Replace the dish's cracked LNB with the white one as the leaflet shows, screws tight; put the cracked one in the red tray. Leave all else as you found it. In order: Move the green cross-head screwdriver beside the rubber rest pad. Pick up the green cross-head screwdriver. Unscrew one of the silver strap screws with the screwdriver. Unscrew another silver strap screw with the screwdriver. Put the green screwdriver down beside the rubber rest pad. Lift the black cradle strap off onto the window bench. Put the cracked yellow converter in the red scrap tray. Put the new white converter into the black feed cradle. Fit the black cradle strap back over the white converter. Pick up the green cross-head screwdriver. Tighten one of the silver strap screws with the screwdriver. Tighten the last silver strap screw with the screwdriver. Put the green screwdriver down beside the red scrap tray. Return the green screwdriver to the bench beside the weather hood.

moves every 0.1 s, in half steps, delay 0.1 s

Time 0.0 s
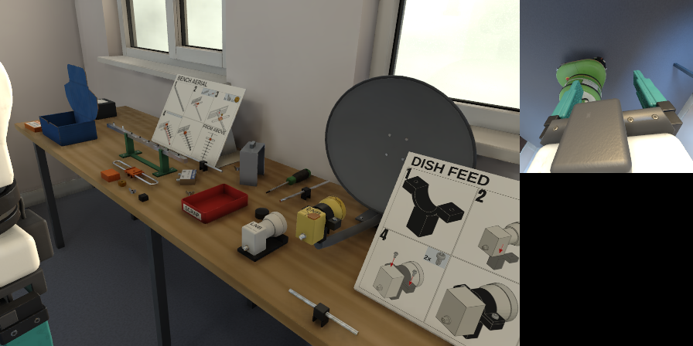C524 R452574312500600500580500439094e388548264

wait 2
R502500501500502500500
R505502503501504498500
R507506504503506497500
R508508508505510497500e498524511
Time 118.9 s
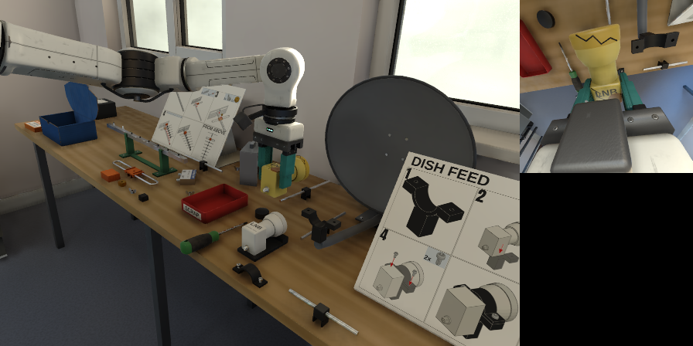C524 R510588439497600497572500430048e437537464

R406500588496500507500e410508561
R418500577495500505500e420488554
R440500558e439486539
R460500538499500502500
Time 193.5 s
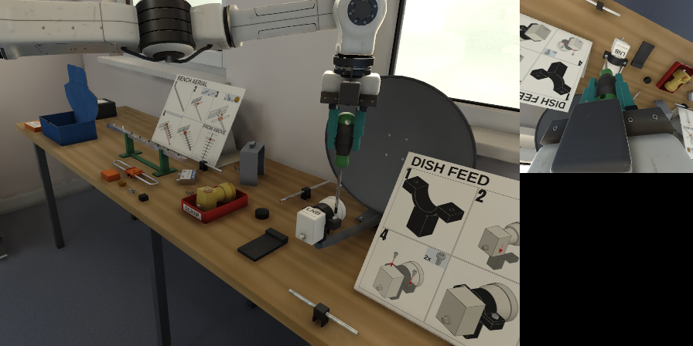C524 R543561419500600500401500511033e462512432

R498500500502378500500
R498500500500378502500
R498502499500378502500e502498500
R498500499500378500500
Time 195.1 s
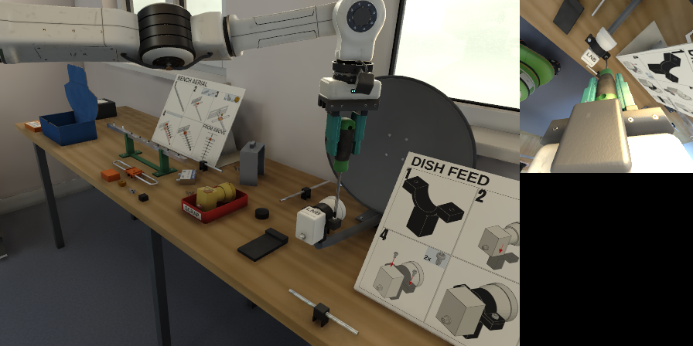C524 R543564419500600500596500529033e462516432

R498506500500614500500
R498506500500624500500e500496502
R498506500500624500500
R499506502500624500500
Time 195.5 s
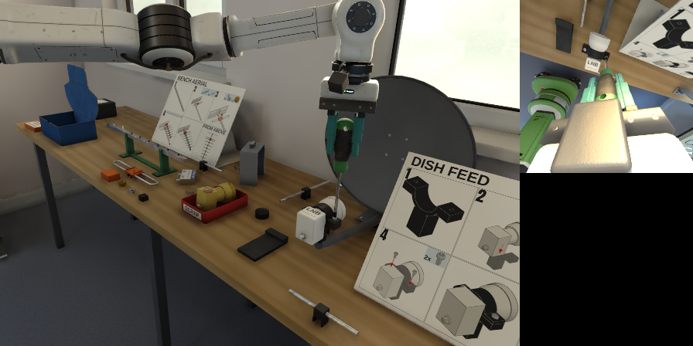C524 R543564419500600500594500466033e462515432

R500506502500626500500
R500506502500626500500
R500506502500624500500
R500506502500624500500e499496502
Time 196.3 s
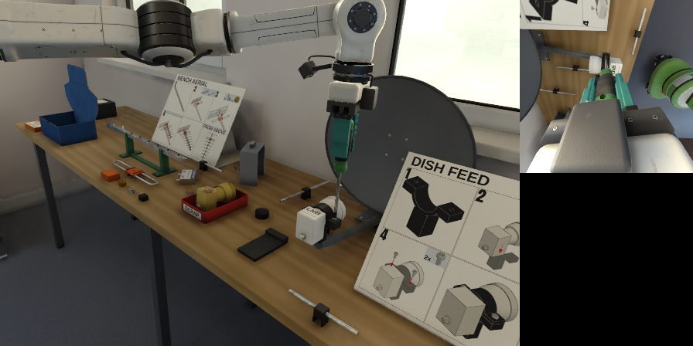C524 R543564419499600500446500416033e462514432

R500506500500624498500
R500506500500624500500e502494500
R502506500500626500500
R500506500500626500500
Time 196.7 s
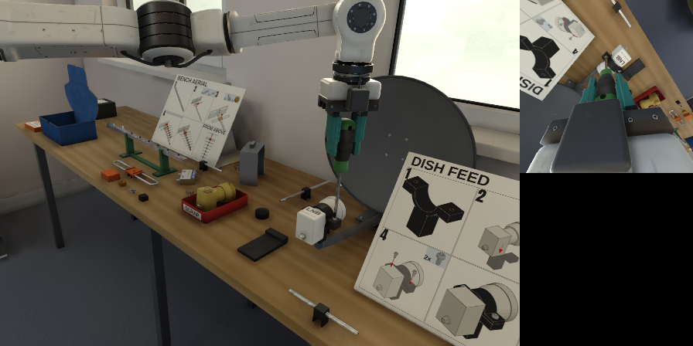C524 R543564419500600500400500490033e462513432

R500506500500624500500
R500506500500624498500
R500506500500624498500
R500506500500616500500
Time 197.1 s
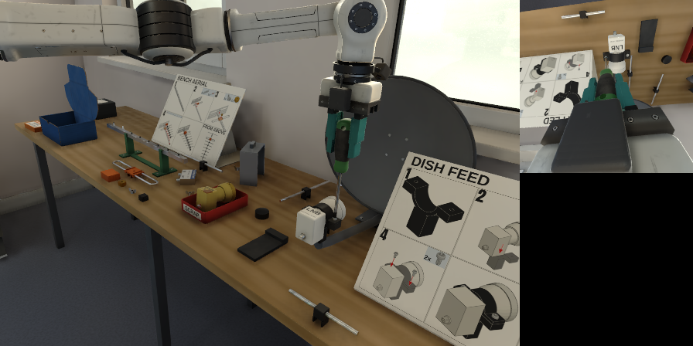C524 R543564419499600500423500563033e462513432

R500506500500576500500
hold
hold
R500506500500502500500
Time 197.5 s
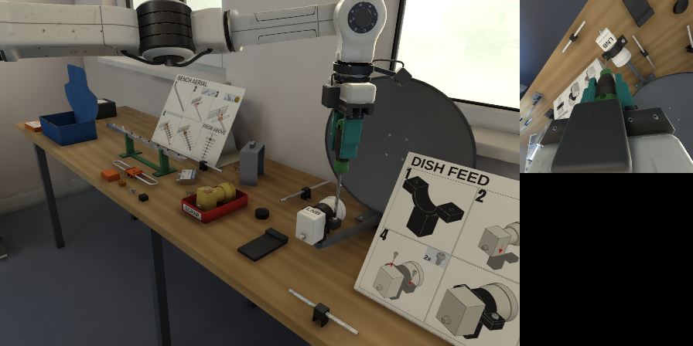C524 R543564419500600500478500598033e462513432

R500502500500494500500
R500492500500452500500
R500480500500408500500
R500480500500384500500
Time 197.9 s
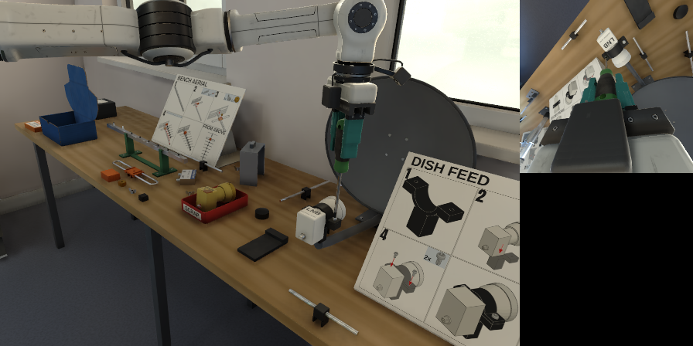C524 R543564419500600500464500593033e462513431

R500490500500378500500e500490500
R498500500500378502500e500494500
R498500500502378501500
R498502500500378500500
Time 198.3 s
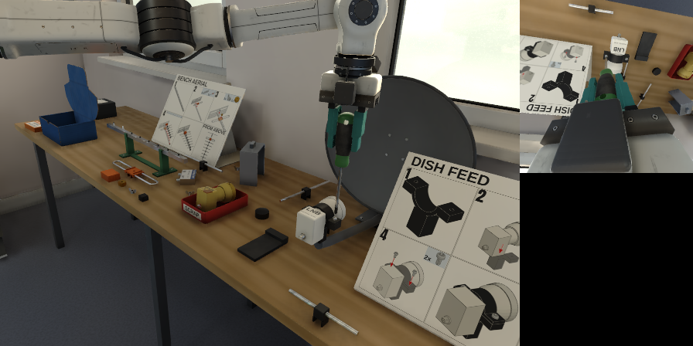C524 R543561419500600500406500533033e462511431

R500500500500378500500
R498500500500378500500e500498502
R498502499500378502500
R498500500500378500500
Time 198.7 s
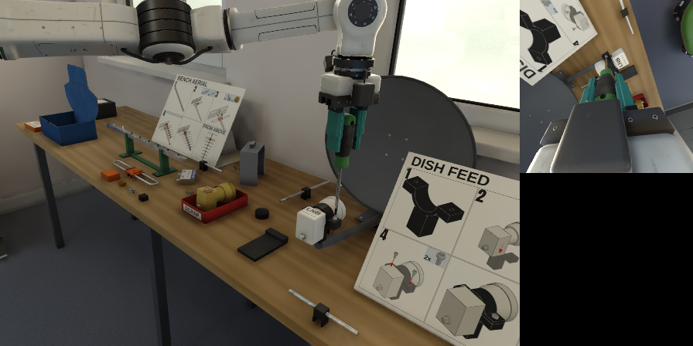C524 R543562419500600500415500447033e462512432

R500500500500378500500
R500500500500378502500
R498500499500378502500
R498500499500378500500e499502504
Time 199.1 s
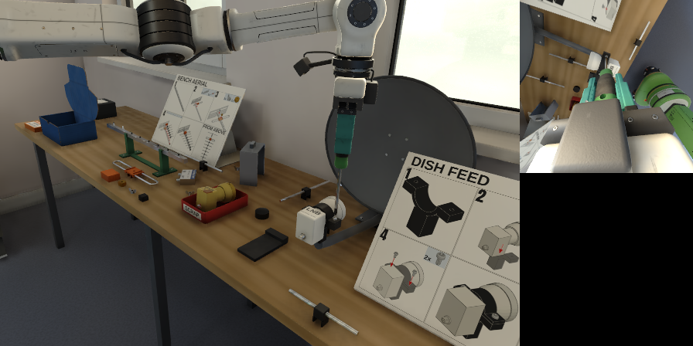C524 R543562419500600500489500401033e462513432

R500500500500378500500
R500500500500378500500
R500502498500378500500
R500500500500378500500
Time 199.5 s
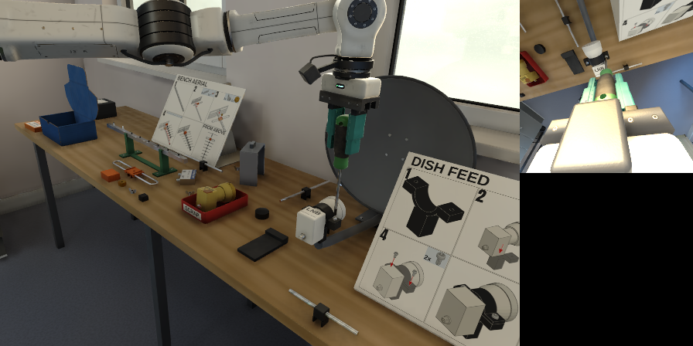C524 R543563419500600500571500429033e462514432

R500500498500378500500e502498500
R500508498500378500500
R500514500500394500500
R500510500500478500500
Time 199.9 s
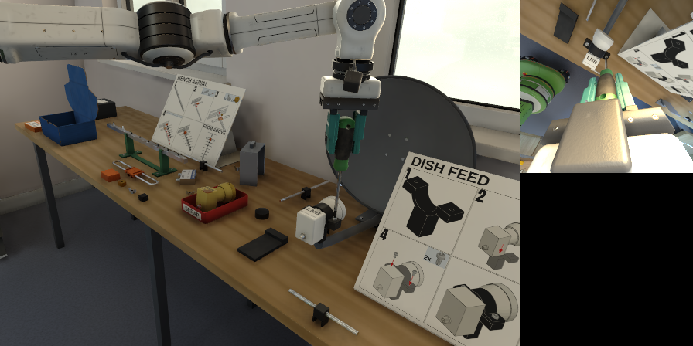C524 R543564419500600500599500511033e462515432

R500506500500568500500
R498506500500612500500
R498506500500622500500
R498506500500624500500e500494502
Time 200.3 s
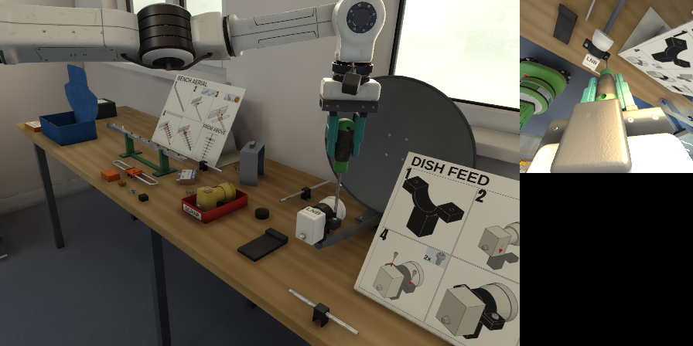C524 R543564419500600500599500487033e462516432

R500506502500626500500
R500506502500626500500
R500506502500624500500
R500506502500624500500
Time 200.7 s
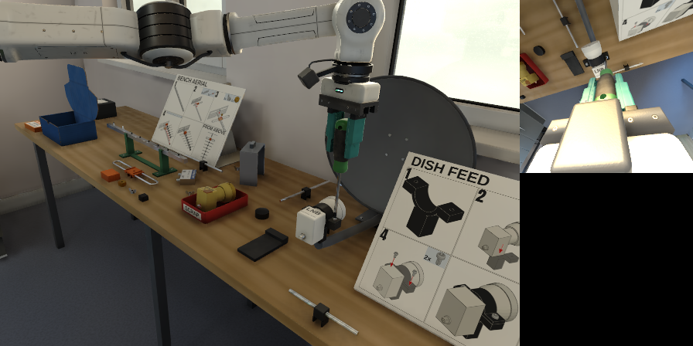C524 R543564419500600500552500414033e462514432

R500506500500624500500
R500506500500624498500
R500506500500626498500
R500506500500626500500e500498500
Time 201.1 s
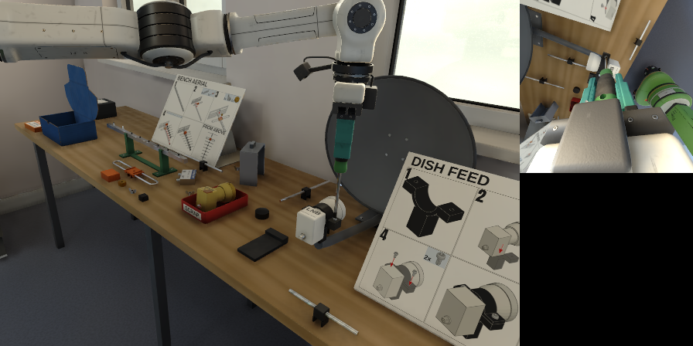C524 R543564419499600500477500403033e462514432

R500506500500624500500
R500506500500624500500
R500506500500626500500
R500506500500626500500
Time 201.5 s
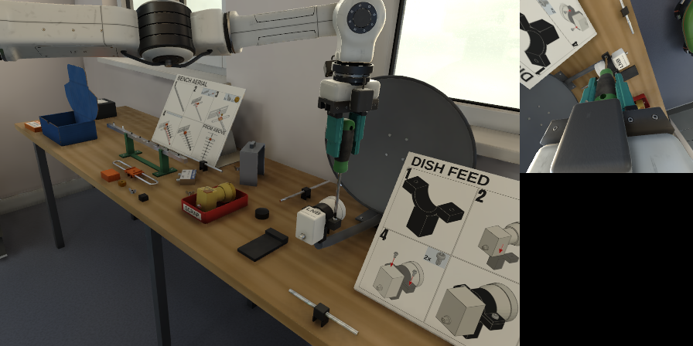C524 R543564419500600500405500468033e462514432

R500506500500624500500e500496502
R500506498500624500500
R500506500500624500500
R500506500500626500500
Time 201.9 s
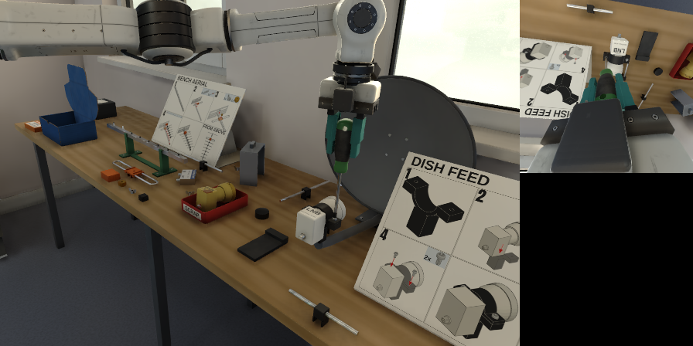C524 R543564419500600500416500554033e462513432

R500502500500608500500
R500492500500526500500
R500480500500436500500
R498480500500388500500
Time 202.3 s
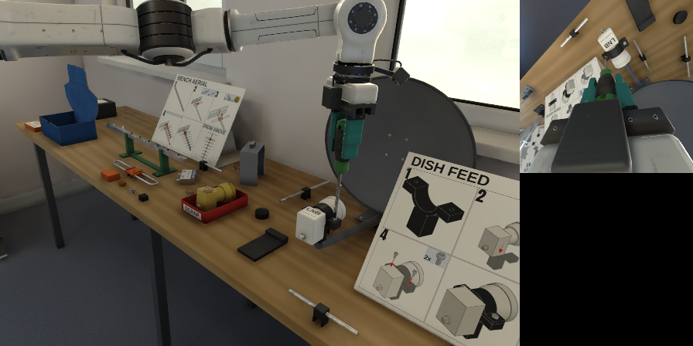C524 R543564419500600500462500593033e462513431

R498490500500378500500
R500500500500378500500
R500500500500378502500
R498500500500378502500e502492500
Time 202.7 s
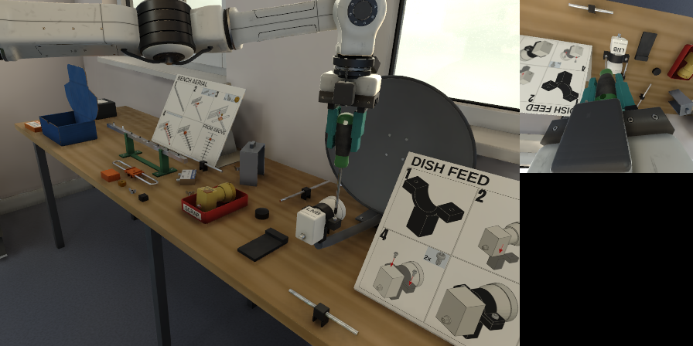C524 R543562419500600500405500533033e462513432

R498500500502378500500
R498500500502378500500
R500502500500378500500
R500500500498378500500
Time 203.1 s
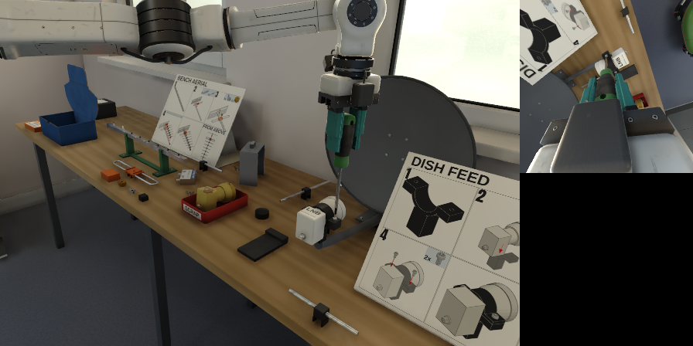C524 R543562419500600501415500447033e462513432

R498502500500378500500e500500502
R498502499500378502500
R500500498500378500500
R500498498500378500500
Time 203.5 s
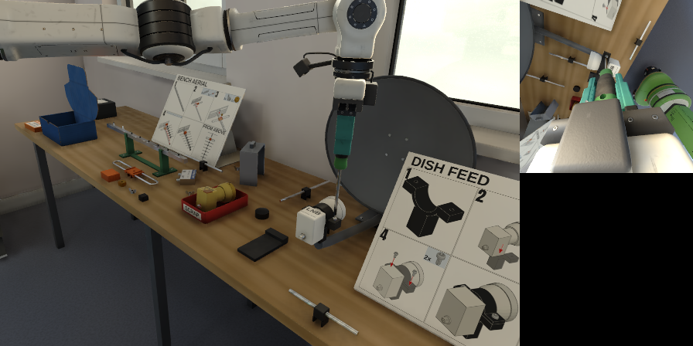C524 R543563419499600500489500401033e462513432

R498500500500378500500
R500500498500378500500
R500502500500378500500e500496502
R500500498500378500500
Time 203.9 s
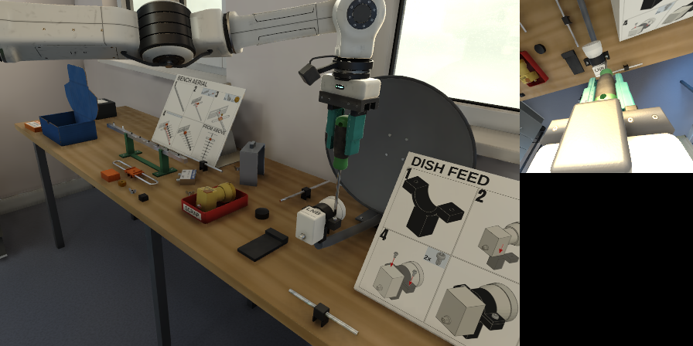C524 R543563419500600500571500430033e462514432

R500500500500378500500
R500508498500378500500
R500514500500386500500
R500510500500428500500
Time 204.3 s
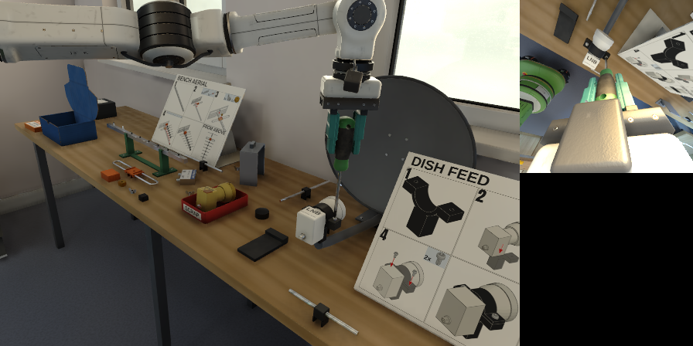C524 R543564419500600500599500511033e462515432

R500504500500472500500
hold
hold
R498506500500552500500
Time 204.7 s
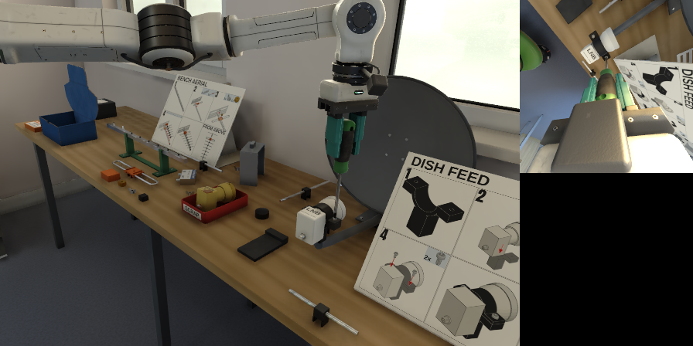C524 R543564419500600500590500543033e462516432

R498506500500602500500
R498506500500622500500
R498506500500624500500
R499506502500624500500e500496502
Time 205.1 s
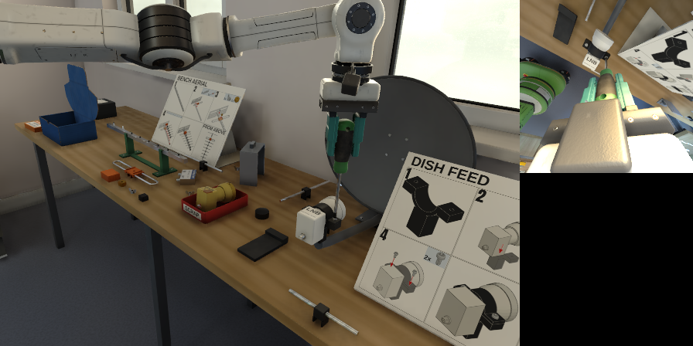C524 R543564419500600500599500487033e462516432

R500506502500624500500
R500506502500624500500
R500506500502626500500
R500506500500626500500
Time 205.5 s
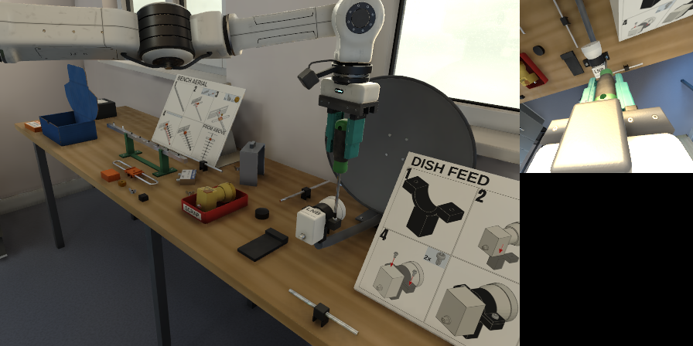C524 R543564419500600500552500415033e462515432

R500506502500624500500
R500506502500624500500e499494502
R500506500500624500500
R500506500500626500500
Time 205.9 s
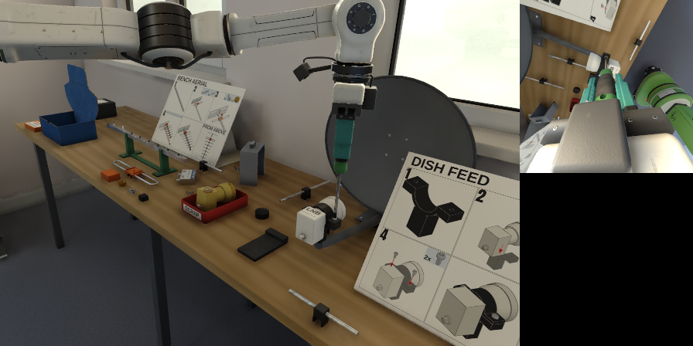C524 R543564419500600500466500406033e462514432

R500506500500626500500
R500506500500624500500
R500506500500624500500
R500506500500626500500
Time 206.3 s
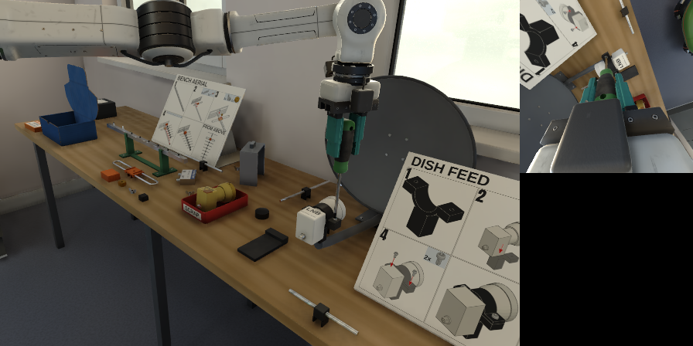C524 R543565419500600500405500468033e462514432

R500506500500626500500
R500506500500624500500e499498504
R500506500500624500500
R500506500500624500500
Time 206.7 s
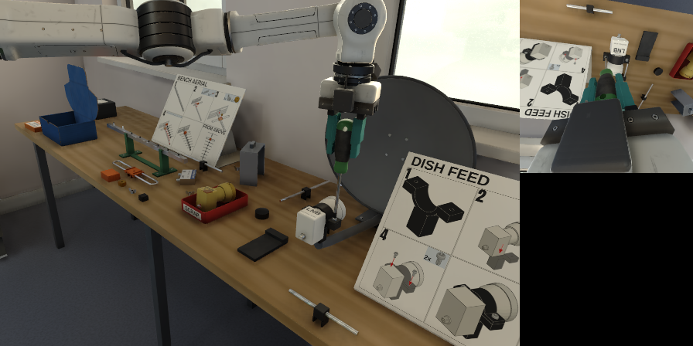C524 R543565419500600500416500555033e462513431

R500504498500608500500
R500492500500526500500
R500480500500436500500
R498480500500390500500
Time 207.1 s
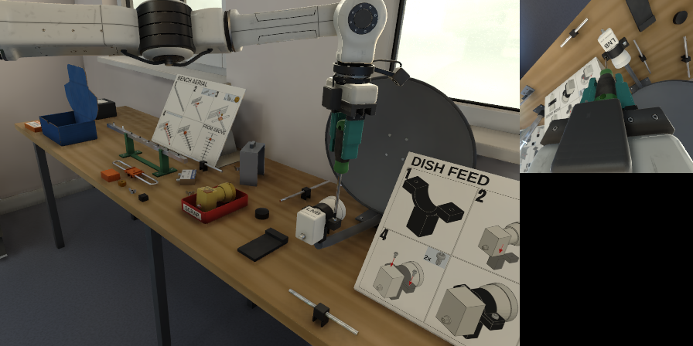C524 R543564419499600500462500593033e462513431

R498492500500380500500e500490502
R500500502500378500500
R500498502502378500500
R498500500500378502500
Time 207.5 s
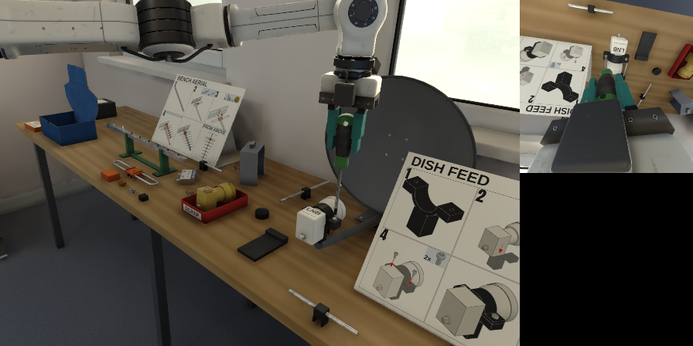C524 R543562419500600500406500533033e462511432

R498500499500378500500
R498500499500378500500
R498500500500378500500
R500502500500378502500
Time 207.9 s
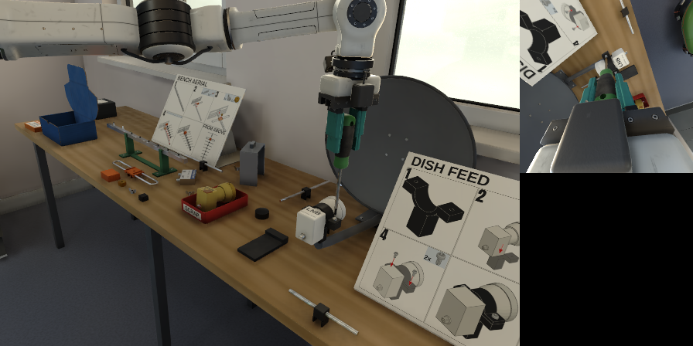C524 R543562419500600500415500447033e462513432

R500502500500378502500e502498500
R498500499500378500500
R498498500500378500500
R500502498500378500500
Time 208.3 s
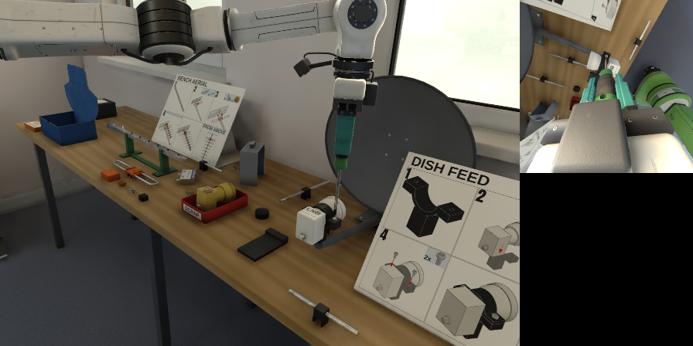C524 R543562419500600500489500401033e462513432

R500502498500378502500
R500500498500378500500e500496502
R500500500500378500500
R500498500500378500500
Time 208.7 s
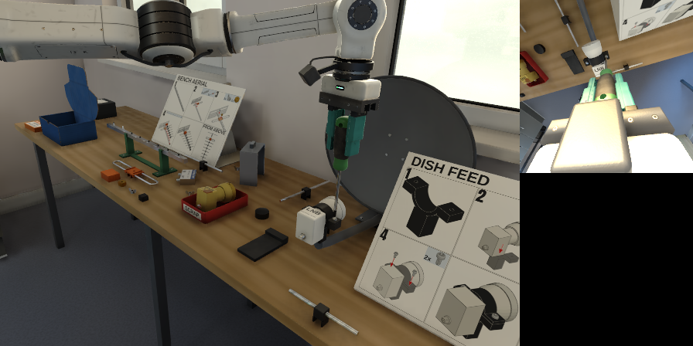C524 R543563419500600500571500429033e462514432

R500502498500376500500
R500508500500378500500
R500514500500394500500
R500510500500472500500
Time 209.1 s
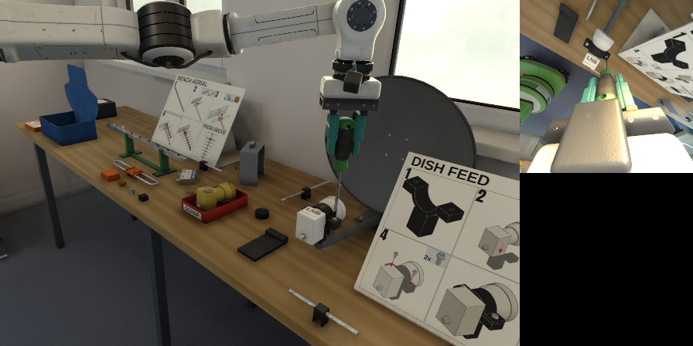C524 R543564419500600500599500511033e462515432

R498506499500558500500
R498506500500602500500
R498506500500612500500
R498506500500614500500e500496502
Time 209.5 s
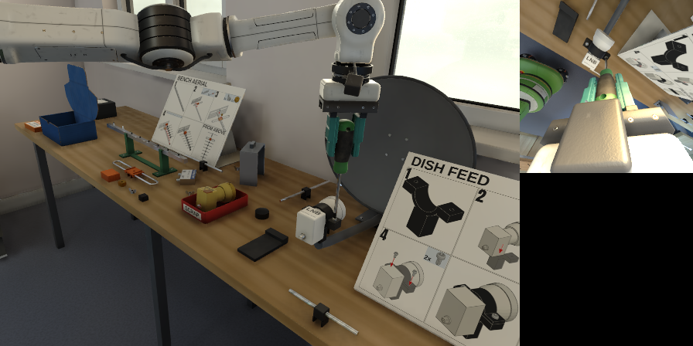C524 R543565419500600500600500493033e462516432

R498506500500614500500
R500506502500614500500
R500506502500614500500
R500506502500612500500
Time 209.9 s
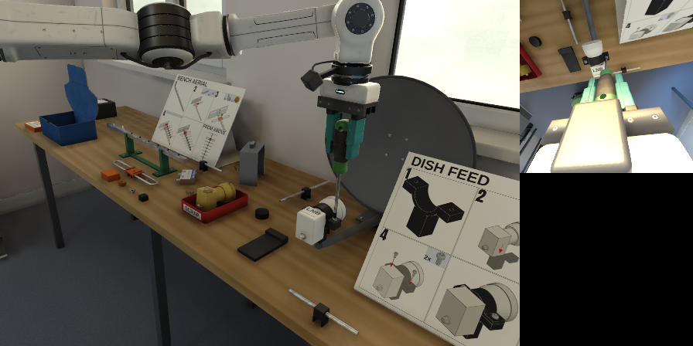C524 R543565419500600500563500422033e462515433

R500506500500612500500
R500506500500614500500
R500506500500614500500
R500506502500614500500e500492502
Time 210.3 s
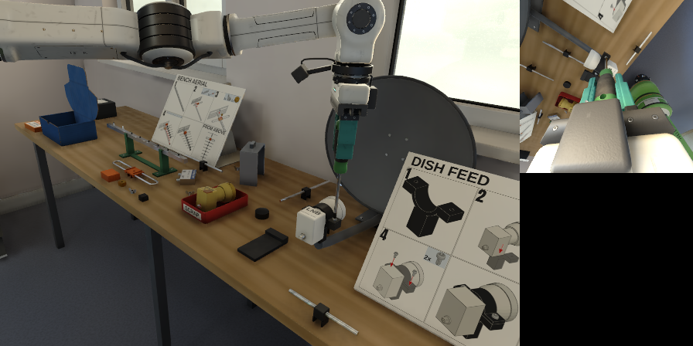C524 R543565419500600500487500401033e462515432

R500506500500614500500
R500506502500612500500
R500506500502614500500
R500506500500614500500
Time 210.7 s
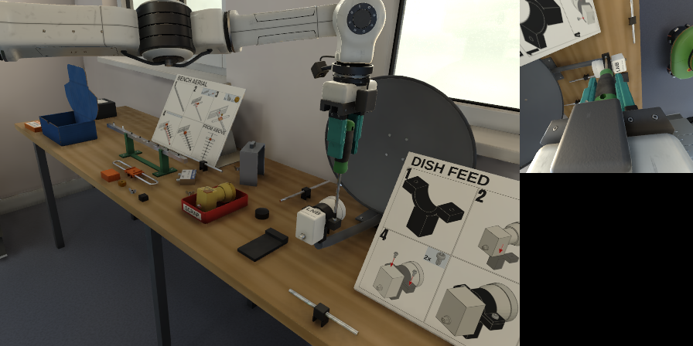C524 R543565419500600500419499441033e462513432

R500506500500608500500
R500506500500572500500
hold
hold
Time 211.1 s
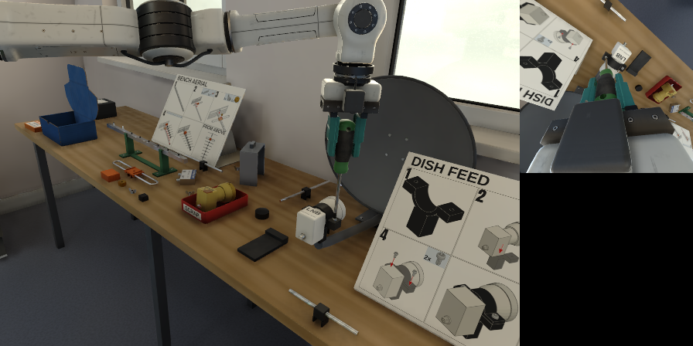C524 R543565419499600500400499504033e462513431

hold
R498490500
R498476500500502500500
R495454503501482498500
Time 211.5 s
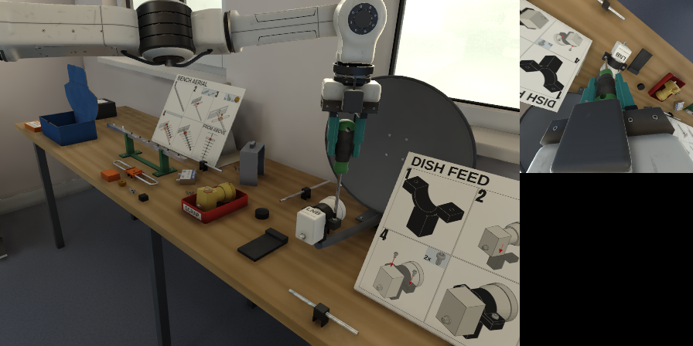C524 R543565419499600500400499507033e462513431

R487434505501460498500
R469446518501442498500e481482552
R449460529503432497500e467498576
R425470540505432495500
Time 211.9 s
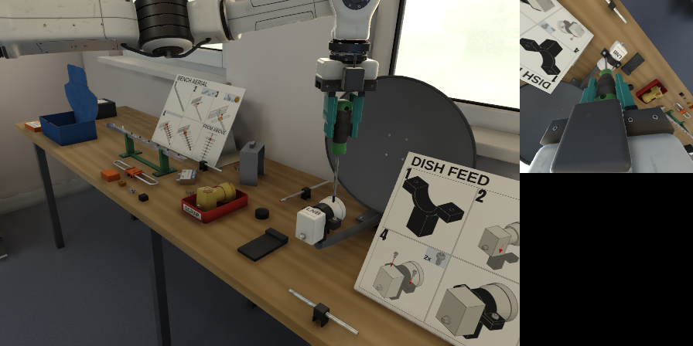C524 R540555421501600501402501481033e460510437

R408486547502434493500e430508613
R394492556502430491500
R381494563504426489500
R377504560505422485500
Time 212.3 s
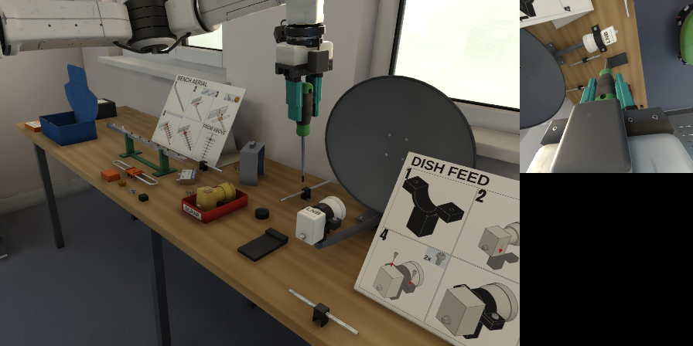C524 R522550431507600506424509436033e446512460

R379512554504422481500
R388534541506422472500e382468584
R396556529510420463500
R403580515510422455500
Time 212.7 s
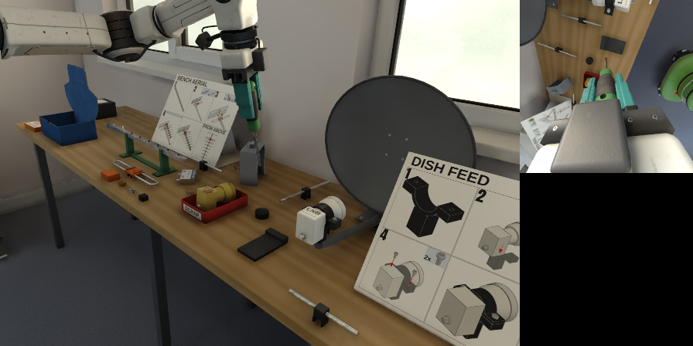C524 R498553442518597516473520406033e423515480

R418598501510428446500
R432600498511438444500e449580510
R444596497511448444500e464584496
R460592497514462447500e477584489
